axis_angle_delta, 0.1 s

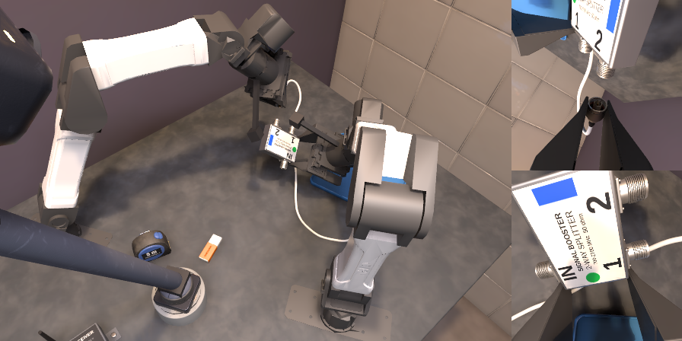R 366 -139 88, 31 60 -74, 92 0 39, 59. L 413 -84 179, 59 -29 -75, 16 96 -25, 19. Camera -240 -221 783, 60 17 -78, 28 -96 0

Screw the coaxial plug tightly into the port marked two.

right position: 0.0 0.0 0.0; gripper: 4.9
left position: -0.9 0.0 -1.0; rotation: -0.17 0.32 0.93 1.2; gripper: 0.9
